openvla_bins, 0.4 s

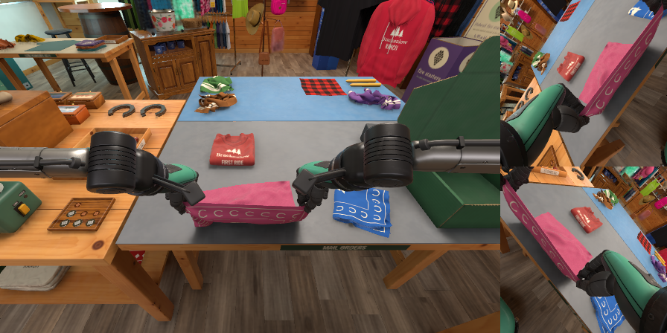R 124 84 452, 3 79 61, -34 -57 75, 0, tips 17 42 125, 23 52 126, 4 46 125, -13 47 122, -28 49 109. L -142 89 459, -11 76 64, -34 57 -75, 0, tips 12 -40 124, 17 -49 125, 3 -46 125, -12 -47 122, -28 -49 109. Base. Head 0 35. Camera 511, 0 -74 -67

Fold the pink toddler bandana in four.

128 137 124 127 128 128 0 128 128 128 128 128 128 128 128 128 128 128 128 128 128 128 128 137 125 126 128 128 0 128 128 128 128 128 128 128 128 128 128 128 128 128 128 128 128 128 128 128 128
